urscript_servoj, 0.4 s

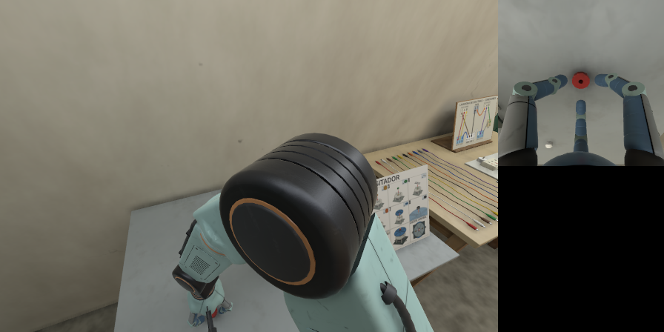R joints -45 28 123 -14 24 -16, 270 288 44, 1 0 -100, 29 96 1, 49, tips 0 -32 146, 29 16 147, -28 16 147. Torso joints 278. Base. Camera 58 200 721, 79 -9 -61, -12 -99 0
servoj([-0.7788, 0.4804, 2.1504, -0.2455, 0.4160, -0.2809])
rq_move(167)
set_thumb([0.000, -0.032, 0.146])
set_index([0.029, 0.016, 0.147])
set_middle([-0.028, 0.016, 0.147])
set_torso([0.278])
set_base([0.000, 0.000, 0.0000])

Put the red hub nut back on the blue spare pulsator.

servoj([-0.7707, 0.5488, 2.1451, -0.2845, 0.3538, -0.2467])
rq_move(168)
set_index([0.028, 0.016, 0.147])
set_middle([-0.027, 0.016, 0.147])
